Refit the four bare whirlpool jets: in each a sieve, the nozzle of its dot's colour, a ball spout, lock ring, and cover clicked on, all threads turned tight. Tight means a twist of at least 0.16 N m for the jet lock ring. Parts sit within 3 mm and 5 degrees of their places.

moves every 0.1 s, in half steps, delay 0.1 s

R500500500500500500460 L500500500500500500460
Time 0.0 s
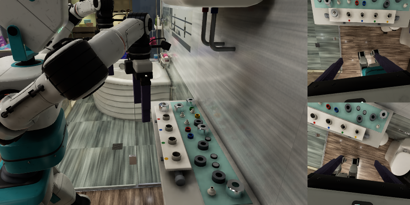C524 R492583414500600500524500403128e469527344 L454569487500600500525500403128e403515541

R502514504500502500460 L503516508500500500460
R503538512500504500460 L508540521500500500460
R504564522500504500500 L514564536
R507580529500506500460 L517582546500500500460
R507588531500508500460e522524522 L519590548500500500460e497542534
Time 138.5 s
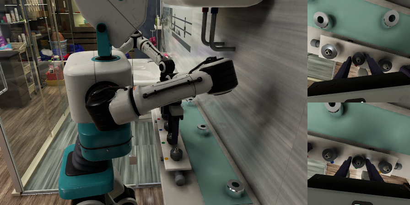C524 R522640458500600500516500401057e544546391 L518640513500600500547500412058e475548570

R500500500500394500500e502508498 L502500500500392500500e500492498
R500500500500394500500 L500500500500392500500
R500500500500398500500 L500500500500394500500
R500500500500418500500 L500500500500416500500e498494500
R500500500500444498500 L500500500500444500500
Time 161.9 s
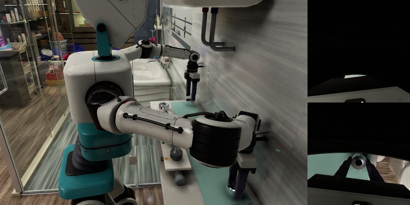C524 R572652397500600500498500400057e530561339 L561643581500600500524500403073e489561565

L502500500
hold
L502500500
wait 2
R485480511
R468458523 L500502500
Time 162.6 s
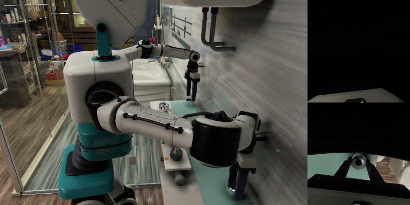C524 R572652397500600500498500400057e530561339 L561643581500600500524500403073e489562564

R448448537 L500514500
R435450548 L500528500
R426454553e505474513 L500532500
R424458553e507472515 L500528500
R424458553e510472521 L500522500
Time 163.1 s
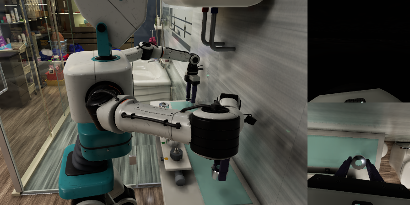C524 R557639407501600500498500400057e530555339 L561648581500600500524500403073e490564564

R424458555e513472526 L502514500500500500474
R424460555e516470536 L502506500
R424462555e518468542 L500502500
R422472554e521470550
R424488553e522474557
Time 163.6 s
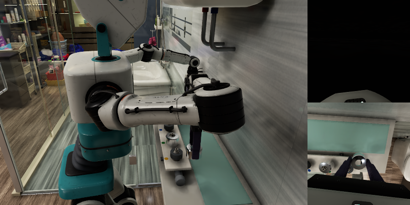C524 R538629420501600499498499400057e534547348 L561651581500600500524500403073e491566563

R444516540
R465536525
R485528513
R496510504
hold
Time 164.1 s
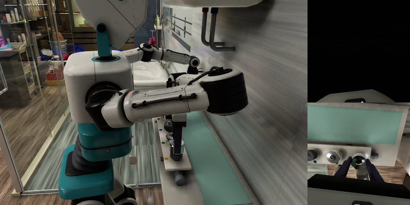C524 R523631431500600499498499400057e539545360 L561651581500600500524500403057e490566563

hold
hold
hold
hold
R500506500 L490482479
R500514498 L480462456
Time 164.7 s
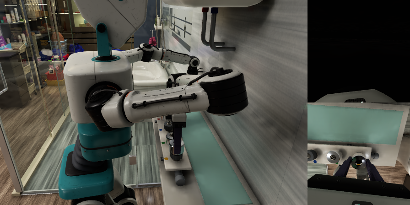C524 R524632431500600500498500400057e539545360 L561651580500600500524500403057e490566563

R500522498 L469454430e459454526
R500528500 L461460412e460456522
R500532500 L458464403e464462516
R500530500 L458466403
R500526500 L458468403
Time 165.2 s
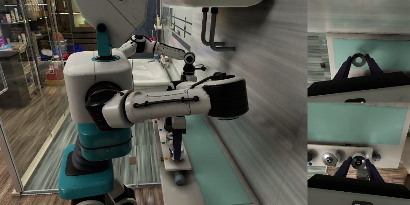C524 R523639431500600500498500400057e540548361 L552640559501600501524500403057e480555570

R500524500 L458468403
R500520500 L458468401
R500524498 L458468401e501472492
R500526498 L460470401e507468487
R498524498 L460472401
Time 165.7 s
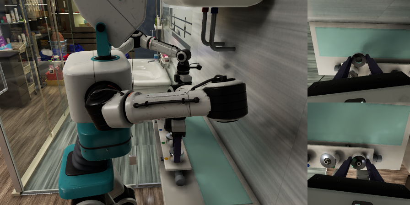C524 R524641431501600500498500400057e541550362 L541632535501600500524500403057e477548570

R498514498 L460476401
R498504498 L458478401
R498502500 L458482401e530472467
L458486399e536470459
L456494399e541474454
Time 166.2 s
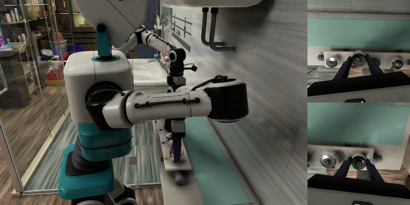C524 R524641431501600500498500400057e541550362 L528625506500600501524501403057e482541564

L459502405
L469522428
L481540454
L490532477
hold
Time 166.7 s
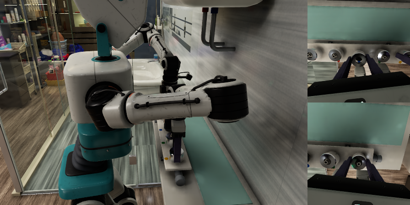C524 R524641431501600500498500400057e541550362 L520630486500600500524500403057e493538553

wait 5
R500500500500500500500
hold
hold
hold
R500500500500500500515
hold
hold
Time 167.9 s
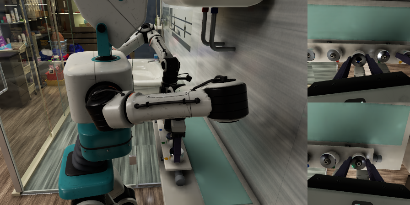C524 R524641431501600500498500400057e541550362 L520630486500600500524500403057e494539552

hold
hold
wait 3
R498470500500498502528 L502508502
R496436500 L502516502
R494412499 L502524500
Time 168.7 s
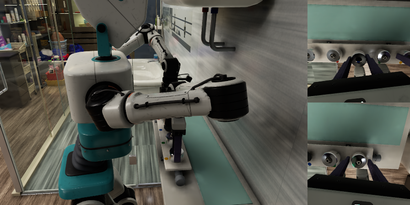C524 R524639431500600500499500400072e541549361 L520631486500600500524500403057e494539552

R490402499 L500528500
R490410501e479456488 L500530500
R492428501e481462492 L500530500
R496460502e490478497 L500528500
R498488500 L500524500
